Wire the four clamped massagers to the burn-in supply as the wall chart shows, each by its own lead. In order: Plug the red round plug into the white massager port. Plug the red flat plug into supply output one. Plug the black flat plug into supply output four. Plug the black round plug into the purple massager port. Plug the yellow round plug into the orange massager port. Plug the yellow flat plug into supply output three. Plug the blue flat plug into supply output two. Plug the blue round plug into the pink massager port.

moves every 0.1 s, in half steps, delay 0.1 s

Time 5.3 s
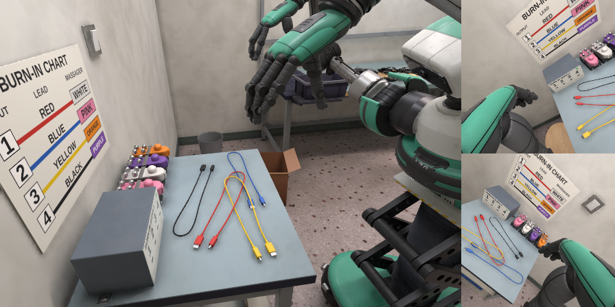C530 R527534443500600500403500477096t515488623i521606624m504606625r487607622l472604602e583544501 L518538346500600499597500523096t515512623i521394624m504394625r487393622l472396602e597535304

hold
B502497500
B507490500
L499500502 B515480500
R494504507 L494502507 B522471500
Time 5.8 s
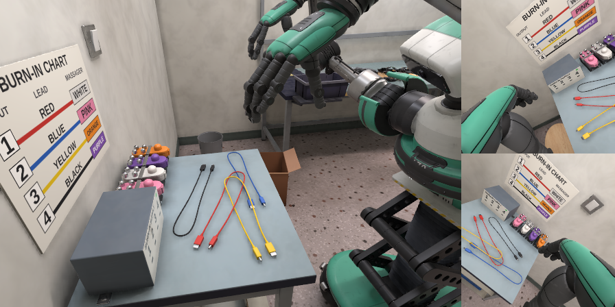C530 R526533444500600501403500477096t515488623i521606624m504606625r487607622l472604602e581544502 L517538347499600500597501523096t515512623i521394624m504394625r487393622l472396602e596535306

B528463501
B533457501
B536453501
B536451500
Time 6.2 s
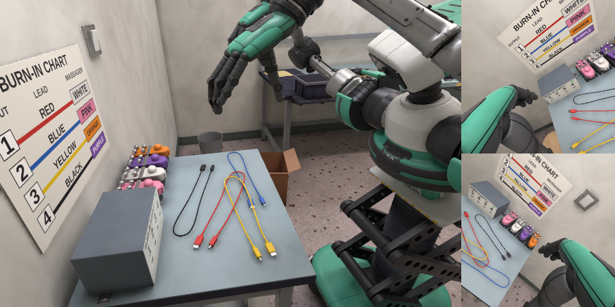C530 R510534457500600501403500477096t515488623i521606624m504606625r487607622l472604602e568544513 L501538360500600499597500523096t515512623i521394624m504394625r487393622l472396602e582535317

B535452501
B533456501
B528462500
B522470500
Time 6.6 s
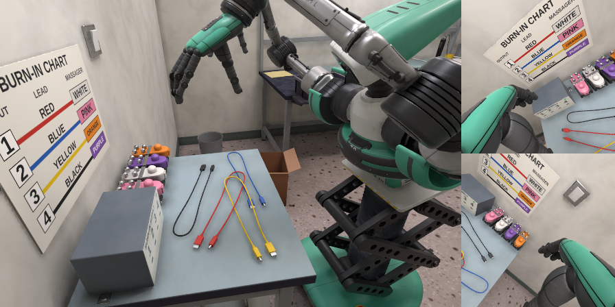C530 R490534474500600500403500477096t515488623i521606624m504606625r487607622l472604602e546544531 L481539376500600499597500524096t515512623i521394624m504394625r487393622l472396602e561535335

B515480500
B508490500
hold
hold
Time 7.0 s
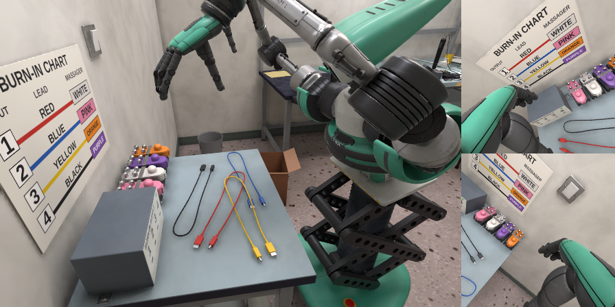C530 R485534478500600500403500477096t515488623i521606624m504606625r487607622l472604602e541544536 L476538380500600499597500524096t515512623i521394624m504394625r487393622l472396602e555535339

hold
hold
hold
hold
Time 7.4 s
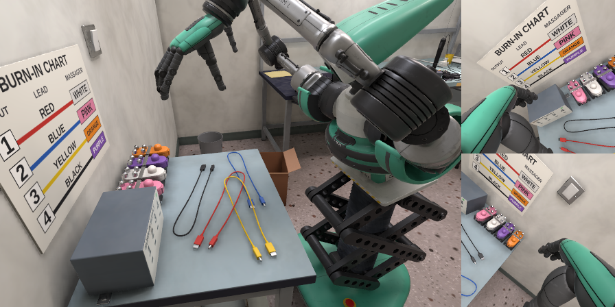C530 R485534478500600500403500477096t515488623i521606624m504606625r487607622l472604602e541544536 L476538380500600499597500524096t515512623i521394624m504394625r487393622l472396602e555535339

hold
hold
Li499500500m500504500
Li498500500m500524497r500516501l500505502
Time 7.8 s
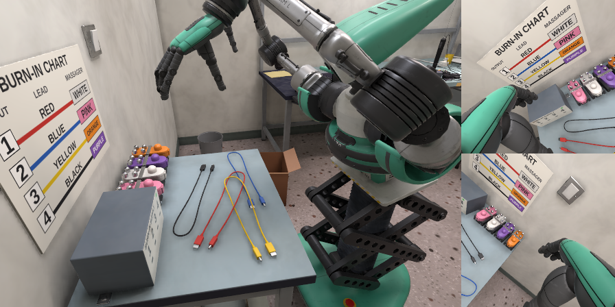C530 R485534477500600500403500477096t515488623i521606624m504606625r487607622l472604602e541544536 L477538380500600499597500524096t515512623i521394624m504395625r487393622l472396602e556535339

Li496500500m501550480r500543492l502529507
Li495500500m502554456r502561465l506557491
Lm502533457r503546448l507557463
Lm501511475l504531455
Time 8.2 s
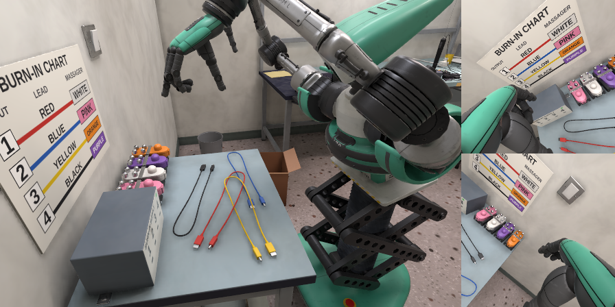C530 R485534477500600500403500477096t515488623i521606624m504606625r487607622l472604602e541544536 L477538380500600499597500524072t515512623i516396624m506454585r489457588l478455592e556535339

Lm500502493l500507469
Lm500501495l500500490
L500500500t500499501i500502501r500500496l501500495
L501510496496502501500t500493501i500507501
